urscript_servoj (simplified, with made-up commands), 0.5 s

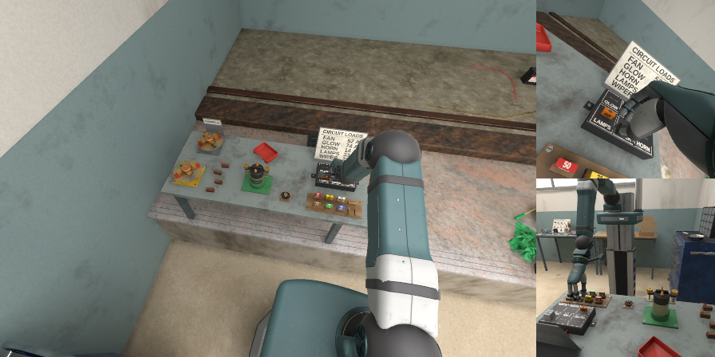R joints -8 69 87 -18 10, 688 106 94, 7 11 -99, 100 0 7, 18, tips 15 30 125, 21 63 125, 4 63 126. Torso joints 854. Base. Camera 8 195 974, 54 17 -82, 29 -96 0
servoj([-0.1340, 1.2103, 1.5268, -0.3211, 0.1667])
rq_move(208)
set_thumb([0.015, 0.030, 0.125])
set_index([0.021, 0.063, 0.125])
set_middle([0.004, 0.063, 0.126])
set_torso([0.854])
set_base([0.000, 0.000, 0.0000])

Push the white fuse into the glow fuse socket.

servoj([-0.0401, 1.2045, 1.7501, -0.5432, -0.0292])
rq_move(207)
set_base([0.000, 0.000, 0.0001])
